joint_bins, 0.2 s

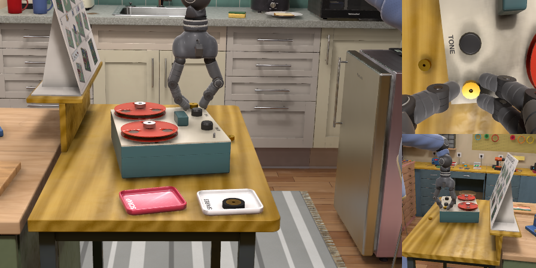R joints 123 36 -113 117 -77 22 152, 674 -165 103, 0 0 -100, 97 26 0, 23, tips 0 -23 176, 15 22 178, -15 22 178. Torso joints 549. Base. Camera 355 1443 512, 18 -94 -29, -98 -19 2

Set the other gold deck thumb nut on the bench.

131 127 124 128 131 129 127 35 128 130 128 128 126 128 128 126 128 128 128 128 128
